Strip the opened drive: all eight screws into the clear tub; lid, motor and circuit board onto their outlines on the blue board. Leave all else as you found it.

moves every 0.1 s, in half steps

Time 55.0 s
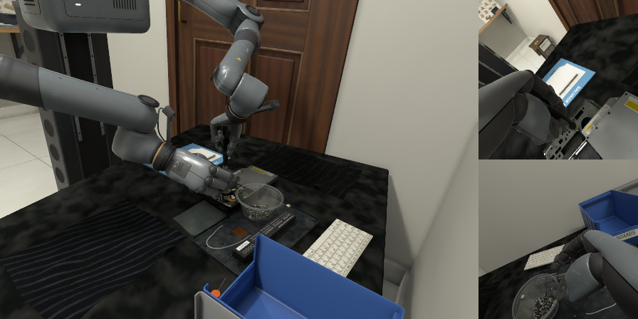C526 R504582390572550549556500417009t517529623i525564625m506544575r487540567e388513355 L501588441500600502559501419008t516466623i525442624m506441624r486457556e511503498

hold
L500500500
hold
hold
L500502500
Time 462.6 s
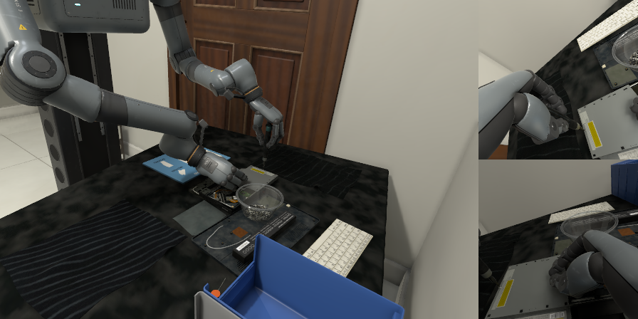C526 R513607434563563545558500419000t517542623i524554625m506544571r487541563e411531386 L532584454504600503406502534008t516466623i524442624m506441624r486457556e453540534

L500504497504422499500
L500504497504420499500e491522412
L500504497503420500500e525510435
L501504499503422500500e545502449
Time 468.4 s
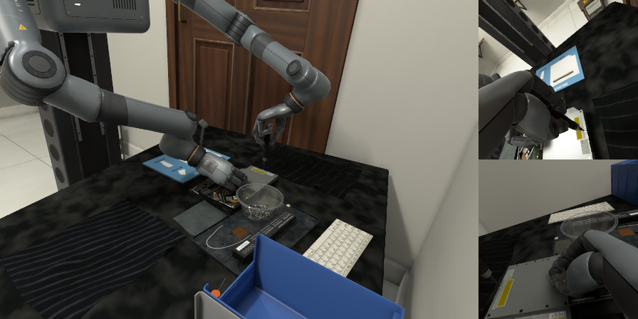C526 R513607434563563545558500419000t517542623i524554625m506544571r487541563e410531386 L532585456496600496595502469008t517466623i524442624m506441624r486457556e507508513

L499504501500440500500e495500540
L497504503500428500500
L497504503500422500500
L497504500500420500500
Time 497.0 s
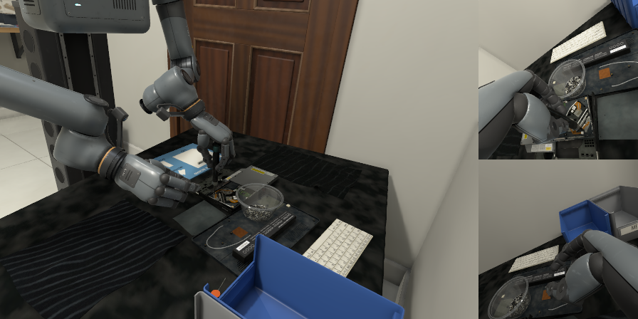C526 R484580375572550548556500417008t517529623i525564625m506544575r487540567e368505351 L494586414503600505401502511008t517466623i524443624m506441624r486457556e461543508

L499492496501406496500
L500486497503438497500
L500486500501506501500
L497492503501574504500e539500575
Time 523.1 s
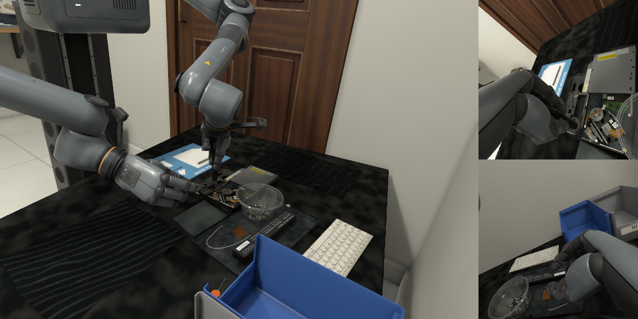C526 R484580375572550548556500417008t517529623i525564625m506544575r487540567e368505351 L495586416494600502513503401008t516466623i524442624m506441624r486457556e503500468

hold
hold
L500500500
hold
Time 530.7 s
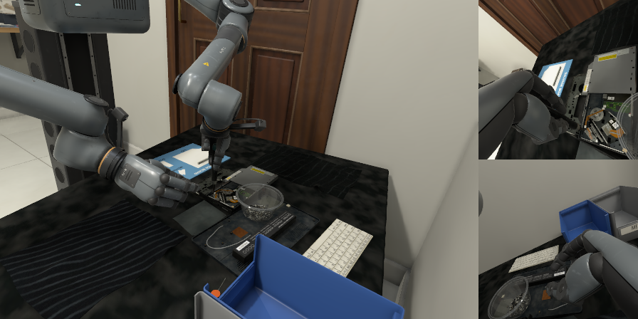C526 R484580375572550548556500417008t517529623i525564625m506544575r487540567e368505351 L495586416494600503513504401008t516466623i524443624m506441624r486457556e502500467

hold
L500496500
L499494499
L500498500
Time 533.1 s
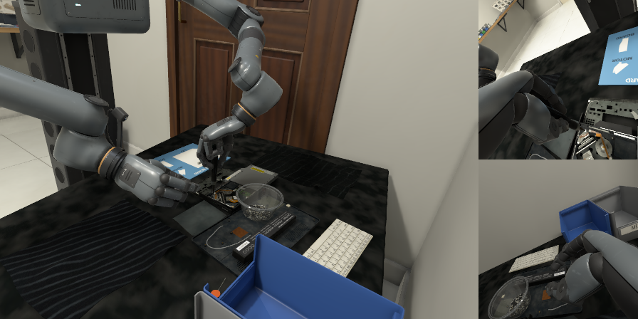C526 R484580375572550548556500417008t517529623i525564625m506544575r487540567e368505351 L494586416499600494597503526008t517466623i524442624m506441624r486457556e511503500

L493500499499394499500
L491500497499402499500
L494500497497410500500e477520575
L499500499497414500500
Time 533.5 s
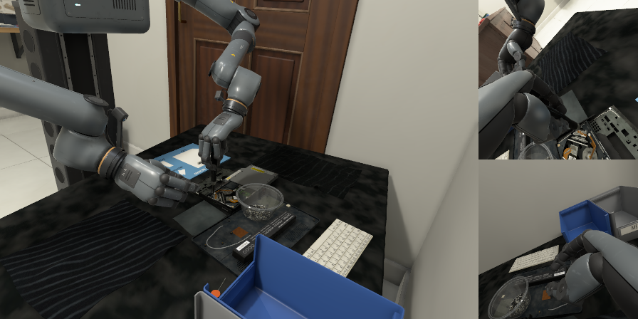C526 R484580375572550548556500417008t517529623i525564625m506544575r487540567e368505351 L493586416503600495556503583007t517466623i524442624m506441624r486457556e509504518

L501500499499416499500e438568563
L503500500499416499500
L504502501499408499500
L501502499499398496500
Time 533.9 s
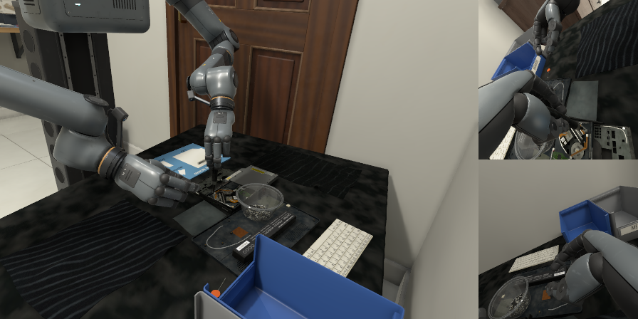C526 R484580375572550548556500417008t517529623i525564625m506544575r487540567e368505351 L493585415505600497493503600007t517466623i524443624m506441624r486457556e493521529

L499502499500388494500
L500502497501384496500
L500502494500384497500
L500502497501386496500
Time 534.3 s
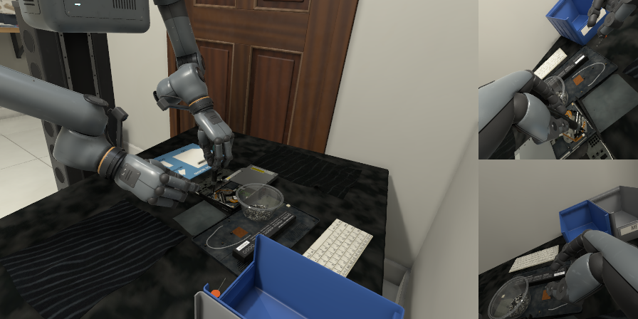C526 R484580375572550548556500417008t517529623i525564625m506544575r487540567e368505351 L493585414505600502420503559007t517466623i524442624m506441624r486457556e464541521

L500502497501386496500e450526400
R500500500 L500502497501384496500e489508394
L504500499503396497500
L504492499503422497500
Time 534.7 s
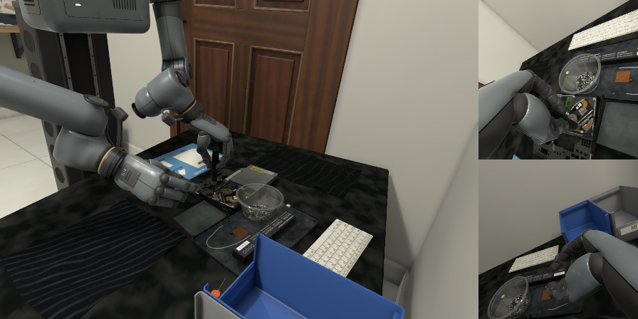C526 R484580375572550548556500417008t517529623i525564625m506544575r487540567e368505351 L494585414503600506400503492007t517466623i524442624m506441624r486457556e455544499

L500488500501470499500
L497490503501540501500e526500542
L494496506501594504500e545498597
L497498506500614503500
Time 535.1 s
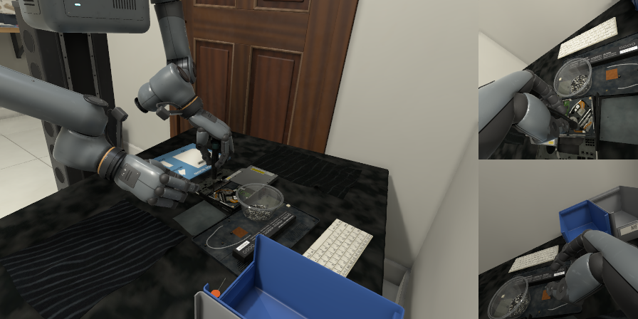C526 R484580375572550548556500417008t517529623i525564625m506544575r487540567e368505351 L493583415504600506402502521008t517466623i524442624m506441624r486457556e458544504

R501500501 L499496504499618504500
R500500500 L500496500499618504500e587456600
L500498500497618503500
L503498503496618504500
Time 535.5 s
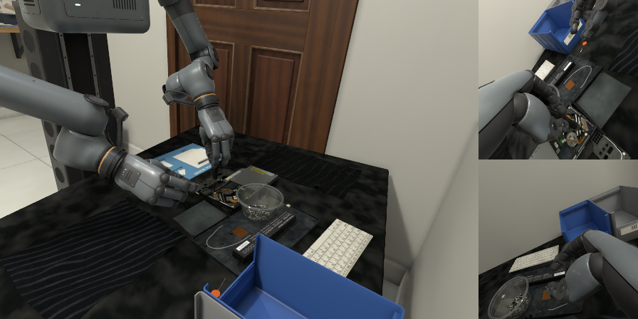C526 R484580375572550548556500417008t517529623i525564625m506544575r487540567e368505351 L493584415506600502454501589008t517466623i524442624m506441624r486457556e476535525

L504496504496612504500e621400537
L507496504496600504500
L510496501497590506500
L504494499499586504500
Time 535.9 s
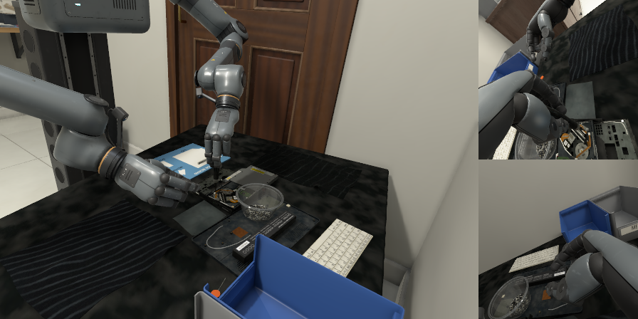C526 R484580375572550548556500417008t517529623i525564625m506544575r487540567e368505351 L494584416504600497525502597008t517466623i524442624m506441624r486457556e500514527

L496494496497584503500
R499500499 L491496494497586503500
L494496497499586504500
L497496500497590506500
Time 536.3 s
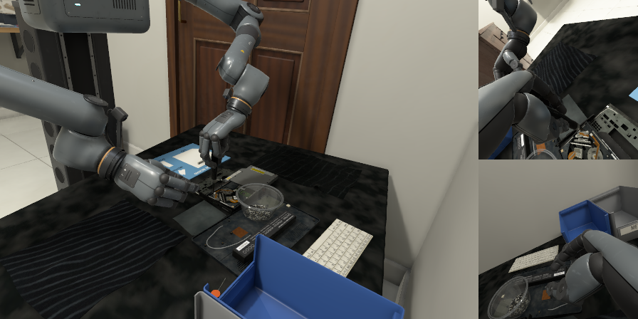C526 R483580375572550548556500417008t517529623i525564625m506544575r487540567e368505351 L493584416500600495578503562008t517466623i524442624m506441624r486457556e511501514

L501498501497596506500
L506500503497606503500
L507498501497616503500
L506498497499618504500
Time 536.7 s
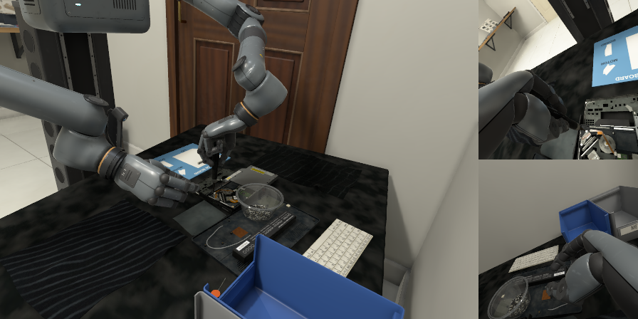C526 R484580375572550548556500417008t517529623i525564625m506544575r487540567e368505351 L495585416494600495599505487008t517466623i524442624m506441624r486457556e510503495

L503500497500616503500e478488383
L501500496499618501500e474478393
L501498496497618500500
L500498497497618500500e474482432
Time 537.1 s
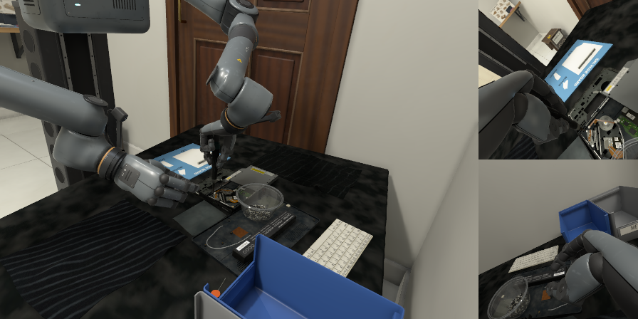C526 R484580375572550548556500417008t517529623i525564625m506544575r487540567e368505351 L495585416491600500553505415008t517466623i524442624m506441624r486457556e505500473

L500500497499600499500t504465483
R501500501 L499504499499564496500
L497506500500534497500
L500504500
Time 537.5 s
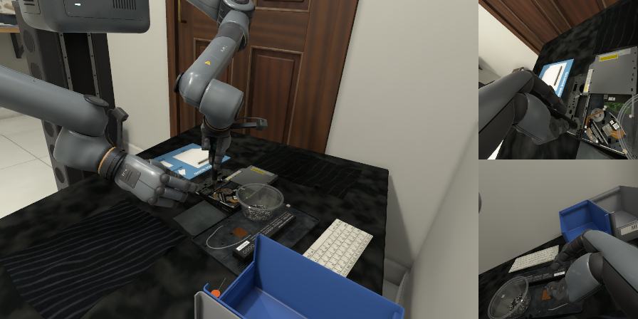C526 R484580375572550548556500417008t517529623i525564625m506544575r487540567e368505351 L495586416493600503513504401008t517466623i524443624m506441624r486457556e502498467

L499502499
hold
hold
L500500500
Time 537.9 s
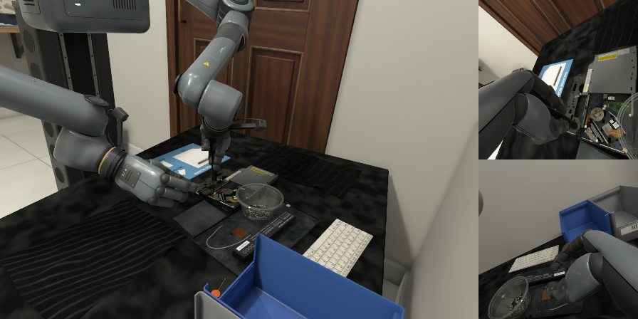C526 R484580375572550548556500417008t517529623i525564625m506544575r487540567e368505351 L495586416494600504513504401008t517466623i524443624m506441624r486457556e502498466

hold
hold
L500496500
L500494500
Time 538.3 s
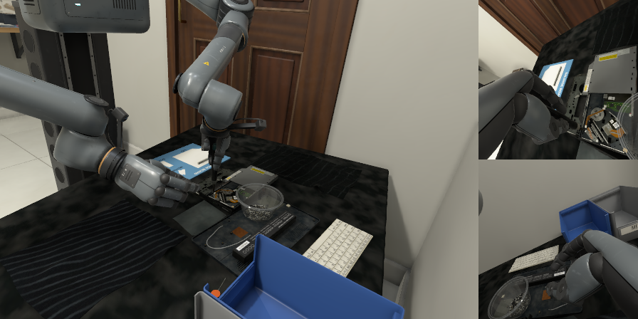C526 R484580375572550548556500417008t517529623i525564625m506544575r487540567e368505351 L495586416494600504514504401008t517466623i524443624m506441624r486457556e502498466

L500498500
L500504500
hold
hold
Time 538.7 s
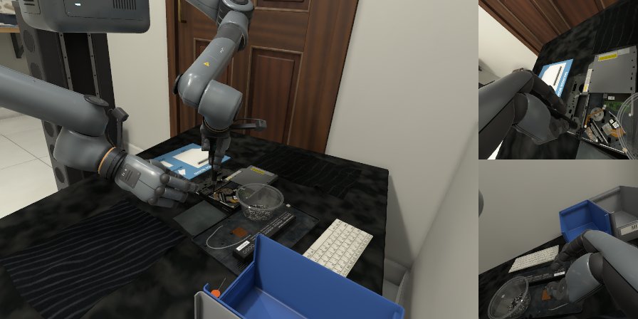C526 R484580375572550548556500417008t517529623i525564625m506544575r487540567e368505351 L495586415493600504514504401008t517466623i524443624m506441624r486457556e502498466

hold
hold
hold
hold
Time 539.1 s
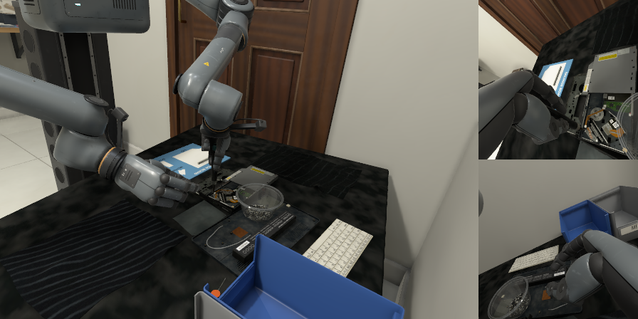C526 R484580375572550548556500417008t517529623i525564625m506544575r487540567e368505351 L495586415494600504514504401008t517466623i524443624m506441624r486457556e502498466

hold
L500496500
L499494499
L499498499
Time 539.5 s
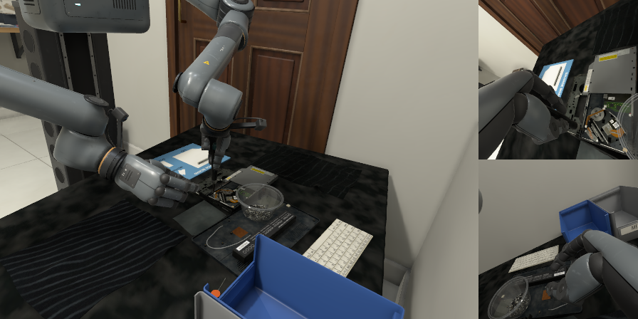C526 R484580375572550548556500417008t517529623i525564625m506544575r487540567e368505351 L495585415494600504514504401008t517466623i524443624m506441624r486457556e502498466

L500504500
hold
hold
hold
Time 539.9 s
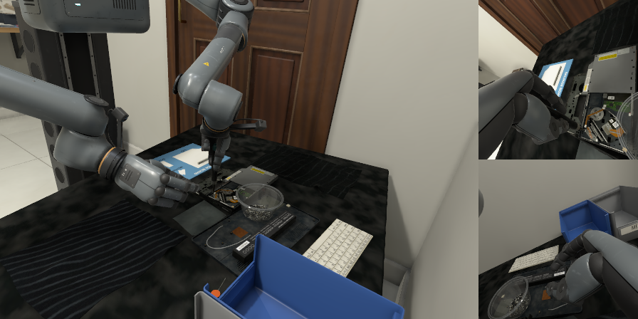C526 R484580375572550548556500417008t517529623i525564625m506544575r487540567e368505351 L495586415494600504514504401008t517466623i524443624m506441624r486457556e502498466

L500502503497482500500
L500504503497458500500
L501504504500426500500e512508528
L500502506500400500500
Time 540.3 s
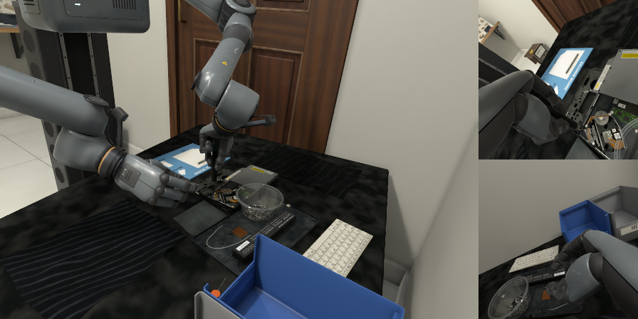C526 R484580375572550548556500417008t517529623i525564625m506544575r487540567e368505351 L495586416493600500552503415008t517466623i524443624m506441624r486457556e503500470

L499500504500388500500
L499500504500384500500e530510586
L496500504500384500500
L494500503500386500500e524502607
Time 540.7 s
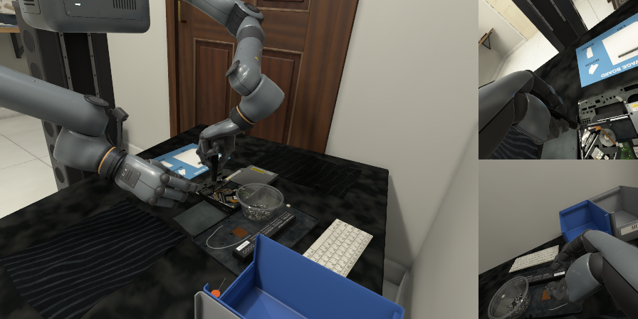C526 R484580375572550548556500417008t517529623i525564625m506544575r487540567e368505351 L494586416496600495599503484008t516466623i524443624m506441624r486457556e510502488

L493502501500386500500
L493500499499388499500
L491500497499396499500
L491500497497408500500
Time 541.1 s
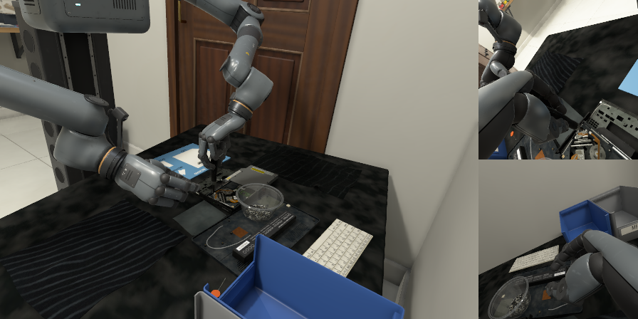C526 R484580375572550548556500417008t517529623i525564625m506544575r487540567e368505351 L493586416502600494580502560007t516466623i524443624m506441624r486457556e512501510

R499500499 L493502499497414500500e481518571
L499500499497418500500e462544570
L501500499499420499500
L503502500499418499500
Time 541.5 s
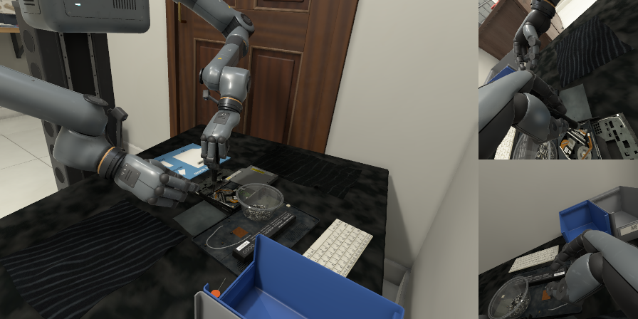C526 R484580375572550548556500417008t517529623i525564625m506544575r487540567e368505351 L493585415505600496530502595008t516466623i524443624m506441624r486457556e505508524

L503502500499410499500e401604543
L501502499499400496500
L499502499500388494500
L499502499501384496500
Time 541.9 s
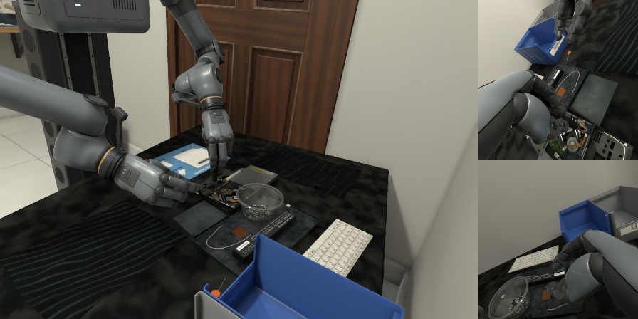C526 R483580375572550548556500417008t517529623i525564625m506544575r487540567e368505351 L493585415506600500455503589007t516466623i524443624m506441624r486457556e481531528

R500500500 L499502496501384496500
L499502496501382496500e395556410
L499502496501382496500e428534396
L500502497501384496500e454516390
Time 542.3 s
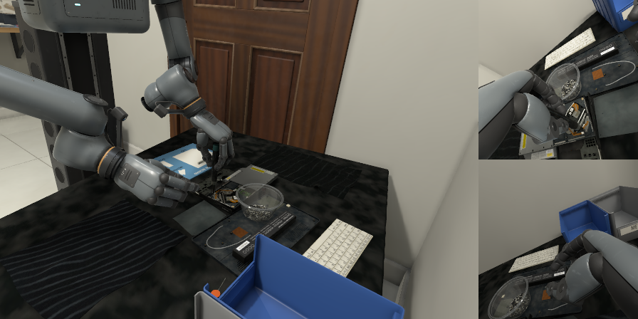C526 R483580375572550548556500417008t517529623i525564625m506544575r487540567e368505351 L494585414504600505403503522007t516466623i524443624m506441624r486457556e459544511

L500500497503394497500
L501494499503420497500
L500488497
L499490501503534500500e522500532
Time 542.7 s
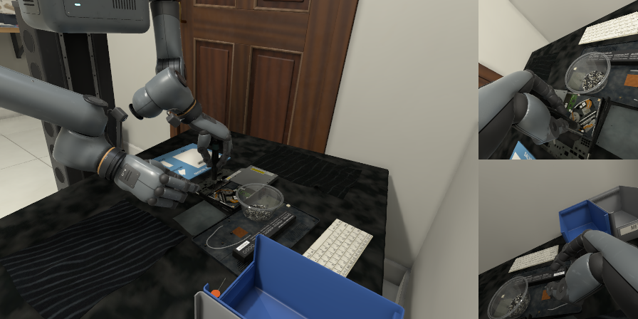C526 R483580375572550548556500417008t517529623i525564625m506544575r487540567e368505351 L494584414502600507403503477008t516466623i524443624m506441624r486457556e452544494

L496494504503590503500e550500594
L496496504500614506500
R501500501 L499496501499620507500e576474614
L500498500499620504500
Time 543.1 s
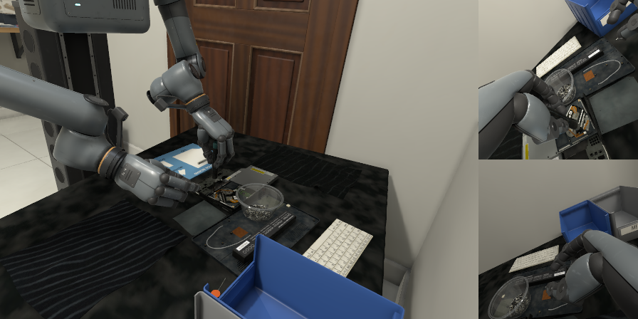C526 R484580375572550548556500417008t517529623i525564625m506544575r487540567e368505351 L494583415505600505420501559008t516466623i524443624m506441624r486457556e465542515

L501498501497616506500e598438585
L503496503497618506500
L504496504496616504500
L506496503494602506500e615398512
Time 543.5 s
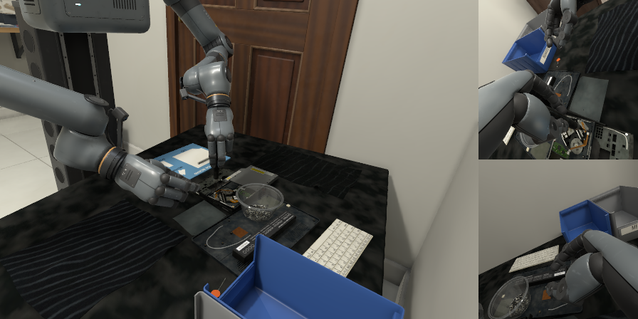C526 R484580375572550548556500417008t517529623i525564625m506544575r487540567e368505351 L494584415505600500492500600008t516466623i524443624m506441624r486457556e488526529

R499500499 L507496501494590506500
L504496499496588504500
L494496494497586503500
L490496493499588504500
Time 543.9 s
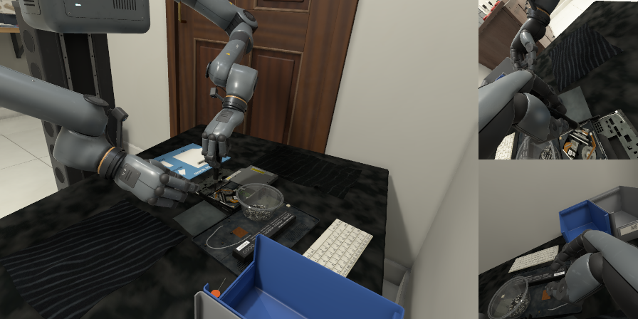C526 R484580375572550548556500417008t517529623i525564625m506544575r487540567e368505351 L494584415502600496555502584008t516466623i524443624m506441624r486457556e507506521

L491496497499590504500
L497496500497594506500
L503498503497600506500
L506498503497610506500
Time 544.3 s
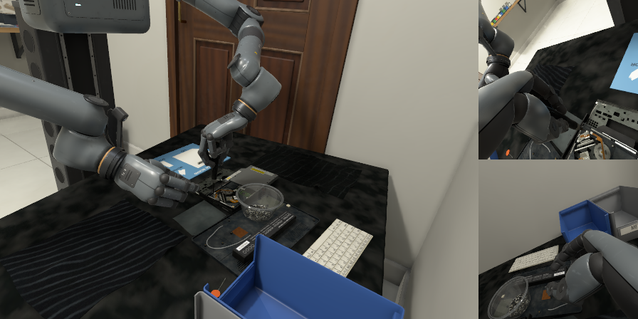C526 R484580375572550548556500417008t517529623i525564625m506544575r487540567e368505351 L494585416498600495593504536008t516466623i524443624m506441624r486457556e511503505

L506498500496618504500
L504500499496618504500
L503500497497616503500e476488387
L501498496499618501500
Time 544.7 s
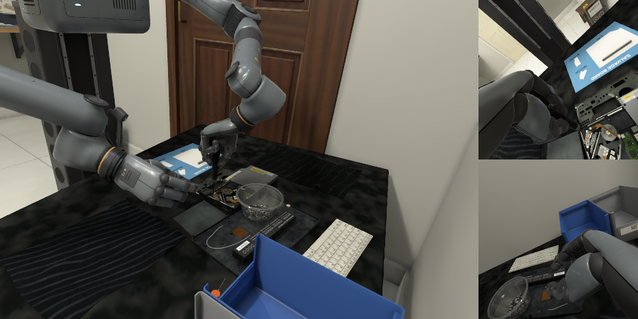C526 R484580375572550548556500417008t517529623i525564625m506544575r487540567e368505351 L495585416491600498582506443008t516466623i524443624m506441624r486457556e507503482

L501498496499620499500
L499500496499616499500e475482437
L497502497499592499500
L496504499497560497500
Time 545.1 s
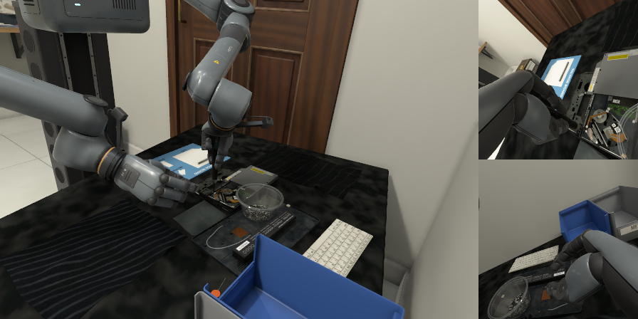C526 R483580375572550548556500417008t517529623i525564625m506544575r487540567e368505351 L495585416492600503521504402008t516466623i524443624m506441624r486457556e503500468

R501500501 L499506501497530497500
hold
L500502500
L499500499
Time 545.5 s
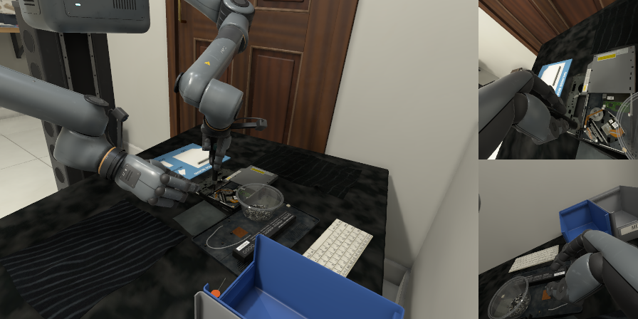C526 R484580375572550548556500417008t517529623i525564625m506544575r487540567e368505351 L495586416493600502513503401008t516466623i524443624m506441624r486457556e502500468

L499500499
hold
hold
hold
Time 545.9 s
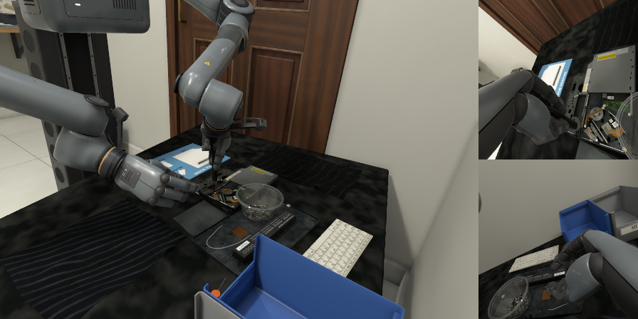C526 R484580375572550548556500417008t517529623i525564625m506544575r487540567e368505351 L495586415493600502513503401008t516466623i524443624m506441624r486457556e502500468

hold
hold
hold
hold
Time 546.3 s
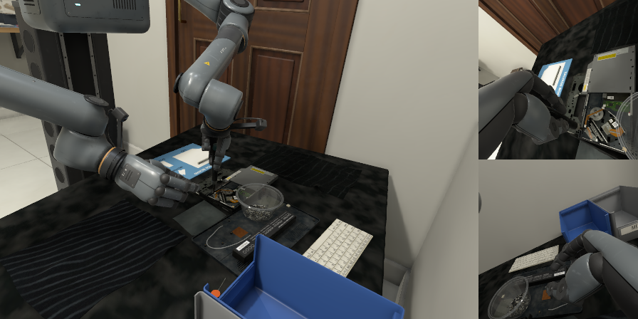C526 R484580375572550548556500417008t517529623i525564625m506544575r487540567e368505351 L495586415493600502513503401008t516466623i524443624m506441624r486457556e502500468

L499496501
L499494501
L500498500
L500504500
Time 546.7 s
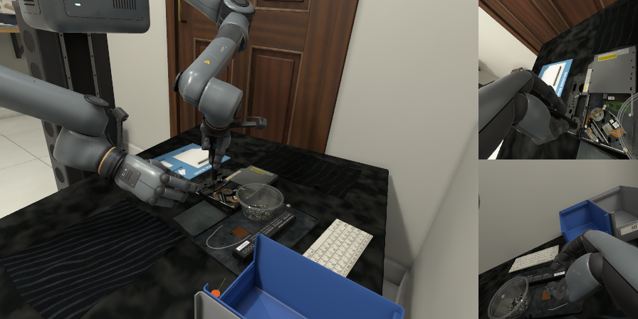C526 R484580375572550548556500417008t517529623i525564625m506544575r487540567e368505351 L495585416493600502513503401008t516466623i524443624m506441624r486457556e503499468

hold
hold
hold
hold
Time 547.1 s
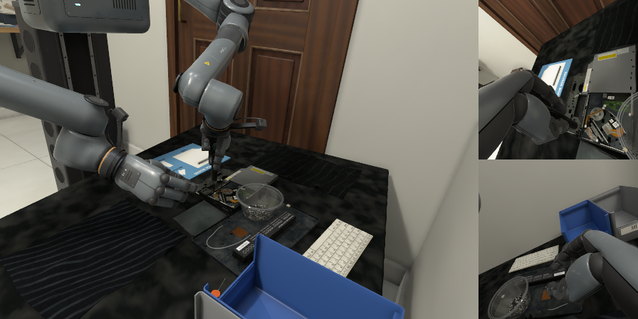C526 R484580375572550548556500417008t517529623i525564625m506544575r487540567e368505351 L495586416493600502513503401008t516466623i524443624m506441624r486457556e502500468

hold
L500502500
L500506500
hold
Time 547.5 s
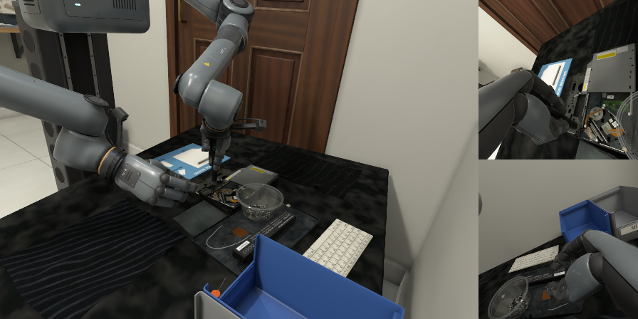C526 R484580375572550548556500417008t517529623i525564625m506544575r487540567e368505351 L495586416493600502513503401008t516466623i524443624m506441624r486457556e502500468

hold
R500500500
hold
L500502500500492500500
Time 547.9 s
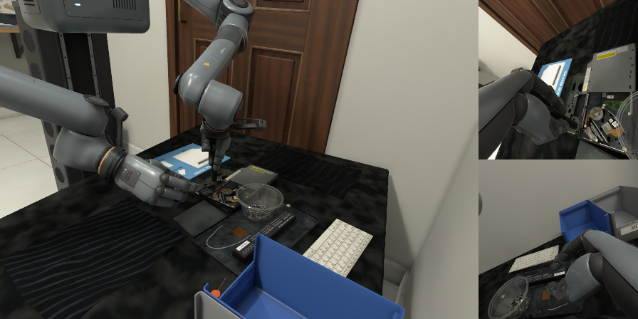C526 R484580375572550548556500417008t517529623i525564625m506544575r487540567e368505351 L495586415493600502514503401008t516466623i524443624m506441624r486457556e502500468

L501502501500472500500
L500502503500446500500
L500502506500418500500
L500502506500398500500e522510555
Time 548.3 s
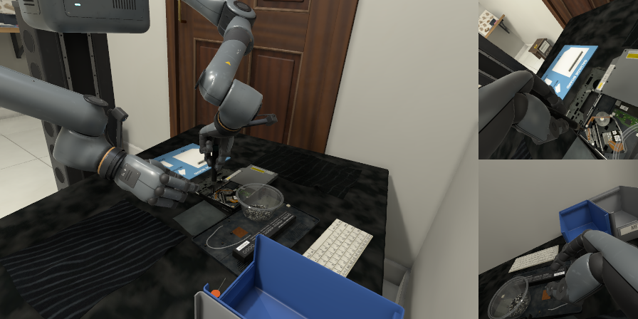C526 R484580375572550548556500417008t517529623i525564625m506544575r487540567e368505351 L495586416493600499557503418008t516466623i524443624m506441624r486457556e503502472

L499500504500392500500
L496500504500388500500
L496500504500390500500e524510602
L496500504500390500500
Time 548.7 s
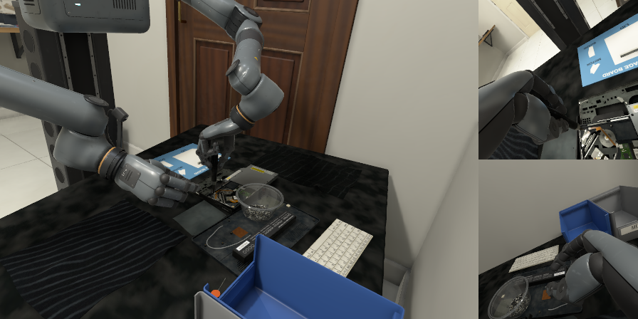C526 R484580375572550548556500417008t517529623i525564625m506544575r487540567e368505351 L494586416497600494599502487008t516466623i524443624m506441624r486457556e509504490

L494500503499390501500
L493500499499392501500e502500603
L494500497500398500500
L494500497500402500500
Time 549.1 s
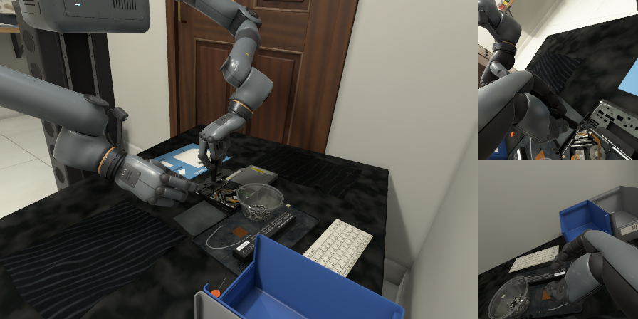C526 R484580375572550548556500417008t517529623i525564625m506544575r487540567e368505351 L493586416502600494579502561008t516466623i524443624m506441624r486457556e510504511

L494502497499408499500
L497500497499414499500e465536564
L500500500497416500500
L504500501497414500500e416588554
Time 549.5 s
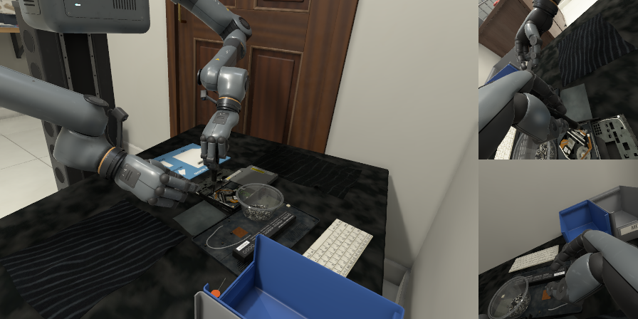C526 R484580375572550548556500417008t517529623i525564625m506544575r487540567e368505351 L493585415505600496527503596008t516466623i524443624m506441624r486457556e503511525

L503502500499406499500
L500504500500396497500
L500502500501390496500
L500502497501392496500
